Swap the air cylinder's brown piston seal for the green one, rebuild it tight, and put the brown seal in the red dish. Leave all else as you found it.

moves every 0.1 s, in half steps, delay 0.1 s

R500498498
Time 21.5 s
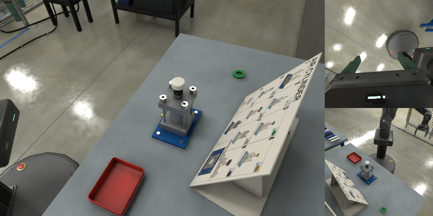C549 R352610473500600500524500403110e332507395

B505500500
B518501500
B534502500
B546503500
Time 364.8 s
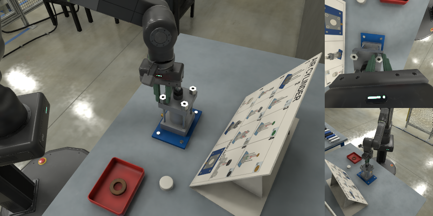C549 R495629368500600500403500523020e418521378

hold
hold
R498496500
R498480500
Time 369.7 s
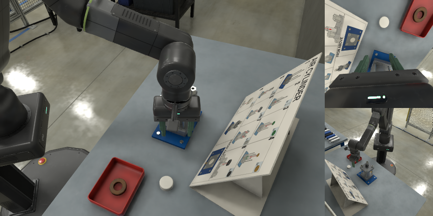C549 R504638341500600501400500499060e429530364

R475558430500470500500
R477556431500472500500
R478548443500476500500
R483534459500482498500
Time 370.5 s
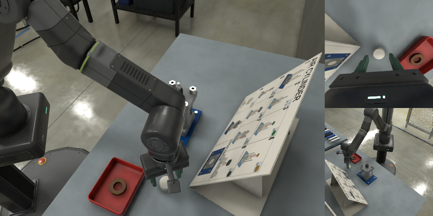C549 R497657318500600500406500467060e435537351

hold
R498506502
R498522500
R498534500
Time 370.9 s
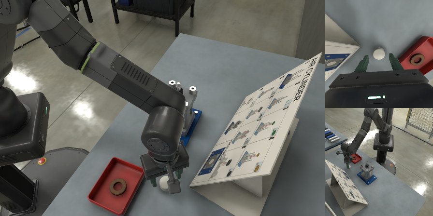C549 R497658318500600500406500467060e435538351

R498536500
R498524502
R496510502
hold
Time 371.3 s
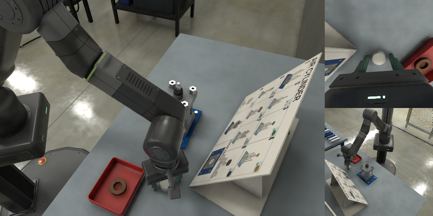C549 R497665318500600500406500467060e439542350

hold
R500498500500500500468
hold
hold
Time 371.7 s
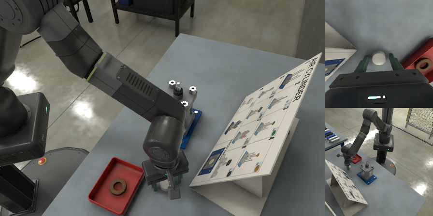C549 R497665318500600500406500467060e439542350

hold
hold
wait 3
R498474504
R499450510500498498500
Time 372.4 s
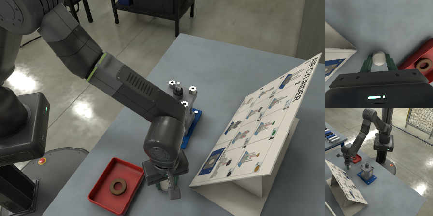C549 R497665318500600500406500467039e439542350

R502430528500490500500
R505420548500482500500
R508416562500476500500
R509416568500474500500
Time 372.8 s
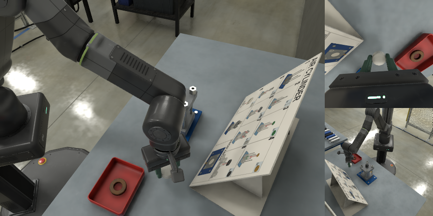C549 R498651324500600500408500460039e433534355

R511416569500474500500
R511416569500474500500
R509418570500474502500
R509420572500474502500
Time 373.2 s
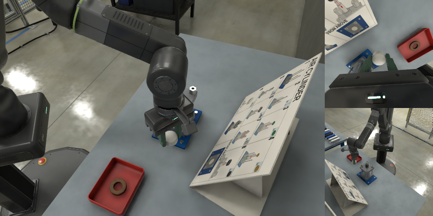C549 R501633339501600500418500443039e425526364

R511424575500474500500
R512432581500474500500
R514450587502474500500
R514468589502474500500
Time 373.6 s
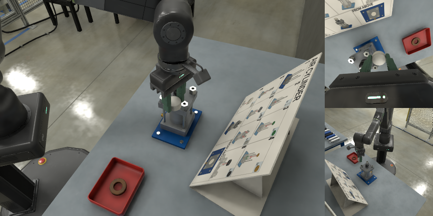C549 R504616356500600499431499427039e420522372

R511484573500480500500
R506494552500486500500
R502500526
R501498508
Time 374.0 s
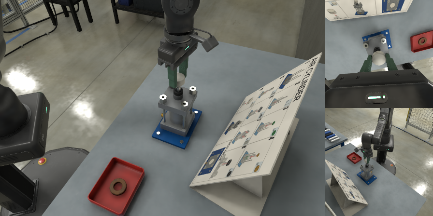C549 R506612372500600500444499417039e420522379

hold
hold
R498510500
R498518500
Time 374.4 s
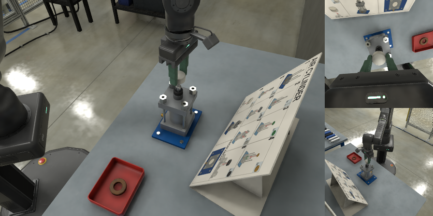C549 R507612373500600500444500417039e420522379

R498518500
R496512500
R496510500
R498510500
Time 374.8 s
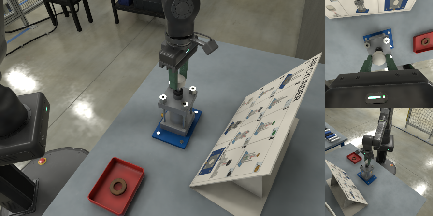C549 R507616373500600500444500417039e421523379

R498510500
R498510500
hold
hold
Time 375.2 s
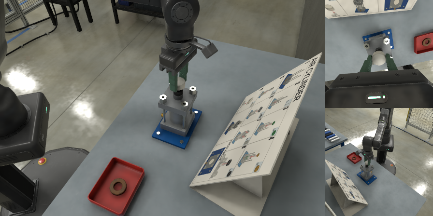C549 R507618373500600500444500417039e422523379

R498496500
R498490500
R498488500
hold
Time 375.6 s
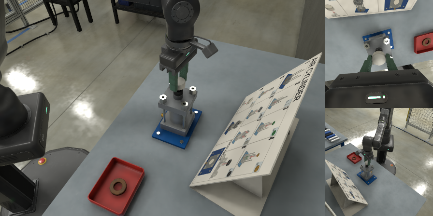C549 R507618373500600500444500417039e422523379

hold
hold
R496500500
R496504500500500500516
R498504500
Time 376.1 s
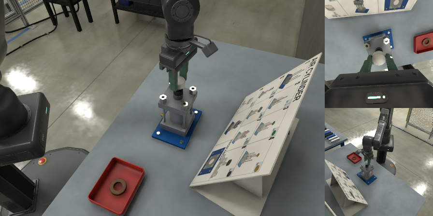C549 R507618373500600500444500417039e421523379

hold
hold
hold
hold
R498480500
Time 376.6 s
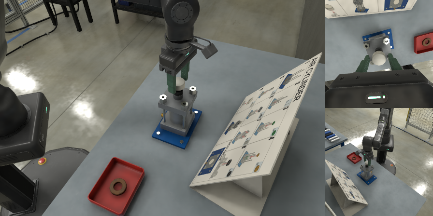C549 R507618372500600500444500417055e422523379

R496458500
R484444501
R468440500
R444444500
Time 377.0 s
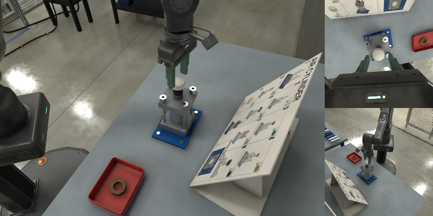C549 R505611373500600500444500417055e418521379

R424454499
R420460499
R424464499
R440470500
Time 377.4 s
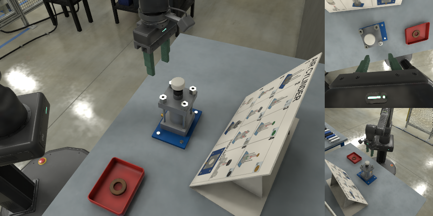C549 R491600372500600500444500417055e403512378

R458480499
R478490499
R492496501
hold
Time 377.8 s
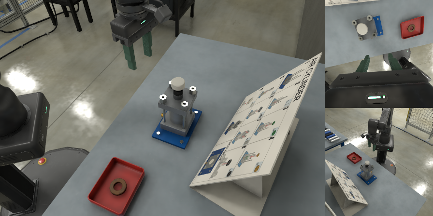C549 R482596372500600500444500417055e394508377

hold
hold
hold
hold
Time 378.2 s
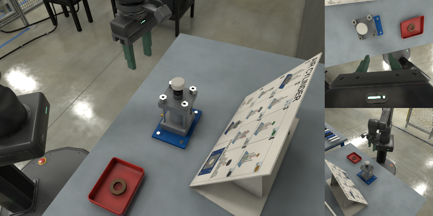C549 R482596373500600500444500417055e394508377

hold
hold
hold
hold
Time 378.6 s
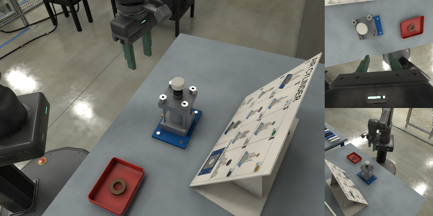C549 R482596373500600500444500417055e394508377

done
